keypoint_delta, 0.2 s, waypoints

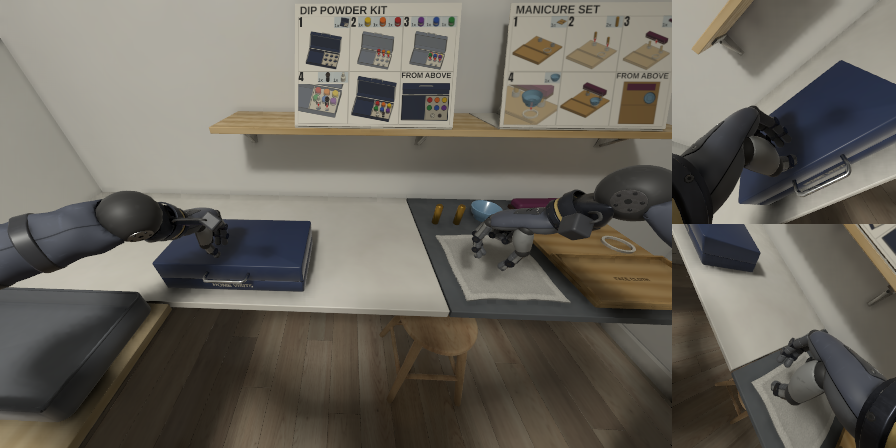R 324 346 352, 0 100 0, -54 0 84, 30, tips 15 24 124, 24 69 126, 7 69 126, -10 40 66, -21 39 59. L -274 367 414, 1 99 16, -4 16 -99, 20, tips 15 -28 126, 21 -63 125, 4 -63 125, -13 -63 121, -27 -65 109. Base. Head -4 36. Camera 498, 0 59 81, 100 0 0

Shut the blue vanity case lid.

R500500499503501497498501504t500500500i500500500m500501500r500500499l500500500 L490482497499500487500501497t500500499i500497500m500497500r500497500l500497500 B500500500
